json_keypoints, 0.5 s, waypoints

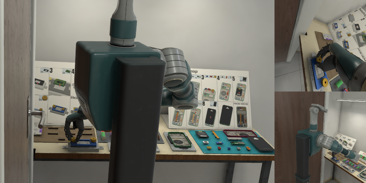R 507 -1 43, 2 1 -100, 79 62 2, 15, tips 12 32 124, 25 60 125, 6 65 125, -10 42 56, -22 41 51. Base. Camera -1098 445 768, 87 -39 -29, -38 -92 9
{"arm": {"points": [504.4, -3.1, 163.2, 492.9, -12.3, 42.8, 520.7, 9.6, 43.6], "thumb": [11.9, 32.2, 124.1], "index": [25.0, 60.5, 125.2], "middle": [6.2, 64.9, 125.3], "ring": [-10.1, 42.1, 56.4], "little": [-21.8, 41.4, 50.8]}, "base": [0.0, 0.0, 0.000]}

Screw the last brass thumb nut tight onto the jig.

{"arm": {"points": [505.1, -2.2, 163.4, 498.1, -4.4, 43.1, 518.4, -0.5, 43.7], "thumb": [19.3, 55.8, 115.3], "index": [22.0, 49.6, 121.4], "middle": [5.4, 51.3, 119.9], "ring": [-10.4, 43.3, 55.2], "little": [-21.5, 41.4, 50.7]}, "base": [-0.1, -0.2, -0.001]}
